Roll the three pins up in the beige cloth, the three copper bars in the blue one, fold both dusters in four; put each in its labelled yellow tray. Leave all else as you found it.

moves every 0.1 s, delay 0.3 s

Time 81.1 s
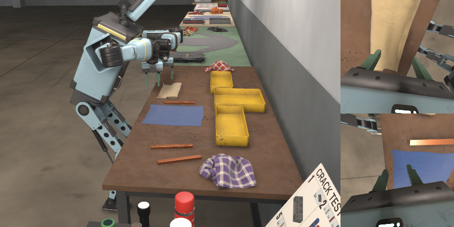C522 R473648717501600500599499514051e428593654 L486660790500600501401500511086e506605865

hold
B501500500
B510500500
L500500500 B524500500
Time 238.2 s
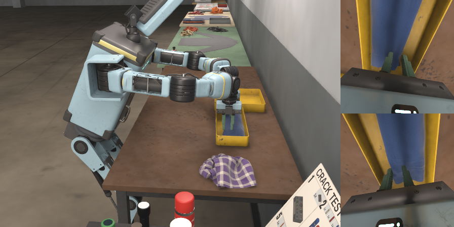C522 R563672623500600500599500488026e510606569 L567673662500600500401500512025e533618731

R500502500 L500502500
hold
R500501500
hold
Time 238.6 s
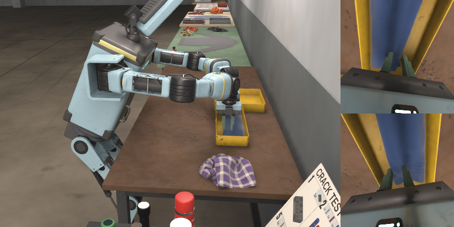C522 R563673623500600500599500488026e510606569 L567674662500600500401500512025e533618731

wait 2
L500501500
R500501500 L500502500
R500502500
R500503500 L500502500
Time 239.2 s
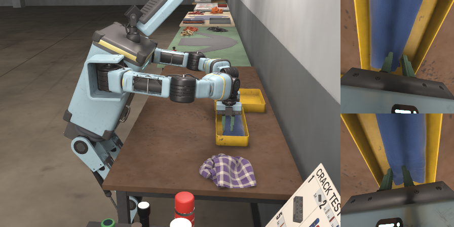C522 R563673623500600500599500488026e510606569 L567674662500600500401500512025e532618731

R500503500 L500502500
L500502500
R500502500 L500502500
L500502500
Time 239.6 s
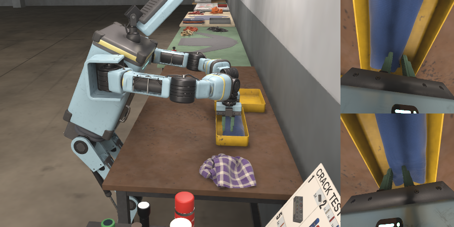C522 R563674623500600500599500488026e510607569 L567675662500600500401500512025e532619731

R500502500
L500501500
hold
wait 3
L500502500
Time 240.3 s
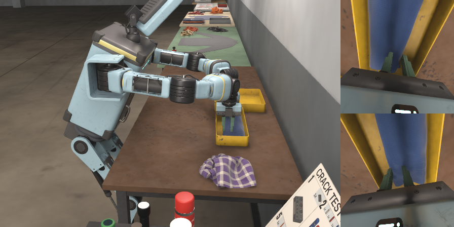C522 R563674623500600500599500488026e510607569 L567676662500600500401500512025e532619731

hold
L501502500
R502502500 L503502500
R504502499 L504502500
R506502499 L505502499
R506502499 L506502499
R506502499 L506502499
R506502499 L506502499
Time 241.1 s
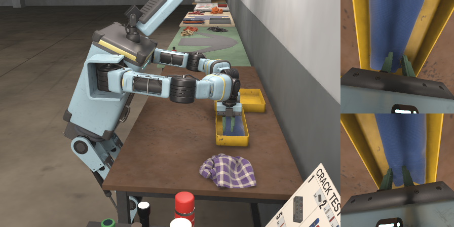C522 R564674623500600500599500489026e510607570 L568676662500600500401500512025e532619731

R506503499 L506501499
R506502499 L507502499
R506502499 L507502499
R506502499 L506501499
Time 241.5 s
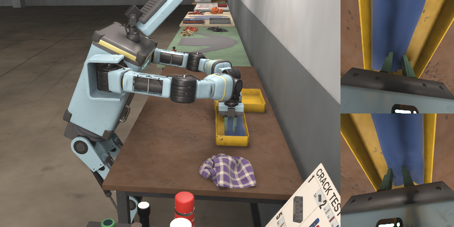C522 R566674623500600500599500489025e511607571 L570676661500600500401500512025e532619729

R506502499 L506502499
R506502498 L507502499
R506502498 L507502499
R507503499 L507502500
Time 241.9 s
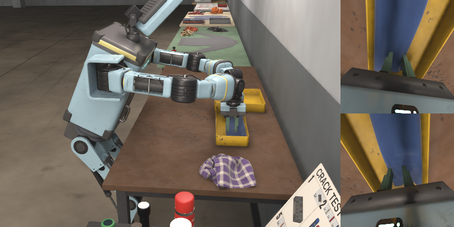C522 R568674623500600500599500489025e512608572 L572676661500600500401500512025e532619728

R507502499500500500497 L507502500
R506502499500500500509 L506502499
hold
L503502500
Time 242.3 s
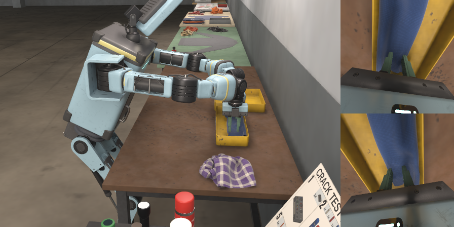C522 R571674622500600500599500489026e512608574 L575676661500600500401500512025e532619726

R502502499 L502502500
hold
hold
hold
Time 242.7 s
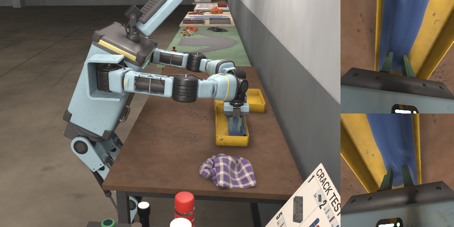C522 R572674622500600500599500489025e513608575 L576676661500600500401500512025e532618725

R502503499 L502502500
R503503499 L503503500
R504503499 L504503499
R504504499 L504503499
R504504499 L504504500
R504504499 L504504500
R504504499 L505504500
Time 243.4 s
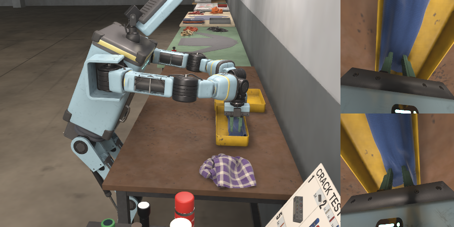C522 R572674622500600500599500489025e513608575 L576676661500600500401500512025e532618724

R504504499 L505504500
R504504499
L504503500
hold
